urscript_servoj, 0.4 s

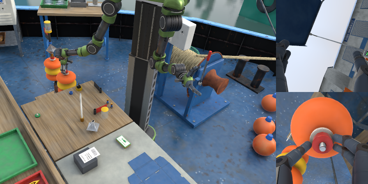R joints 79 16 57 -41 -73 -85, 102 -686 868, 1 1 -100, 95 31 1, 43, tips 0 -31 145, 12 29 146, -12 30 146. L joints 44 -20 141 1 -35 -1, 403 523 1431, 59 55 58, 43 40 -81, 126, tips 0 75 145, 12 -74 147, -12 -74 147. Torso joints 838. Base. Camera 1544 608 2178, -73 -28 -63, -43 90 10
servoj([1.3801, 0.2732, 0.9987, -0.7192, -1.2667, -1.4796]) # right
rq_move(168) # right
set_thumb([0.000, -0.031, 0.145]) # right
set_index([0.012, 0.029, 0.146]) # right
set_middle([-0.012, 0.030, 0.146]) # right
servoj([0.7602, -0.3527, 2.4594, 0.0127, -0.6091, -0.0112]) # left
rq_move(0) # left
set_thumb([0.000, 0.075, 0.145]) # left
set_index([0.012, -0.074, 0.147]) # left
set_middle([-0.012, -0.074, 0.147]) # left
set_torso([0.838])
set_base([0.000, 0.000, 0.0000])

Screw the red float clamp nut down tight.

servoj([1.4759, 0.1033, 1.2269, -0.3457, -0.6985, -2.6027]) # right
rq_move(185) # right
set_thumb([0.000, -0.027, 0.145]) # right
set_index([0.012, 0.025, 0.146]) # right
set_middle([-0.012, 0.025, 0.146]) # right
servoj([0.7587, -0.3534, 2.4598, 0.0115, -0.6084, -0.0097]) # left
set_base([0.000, 0.000, 0.0001])
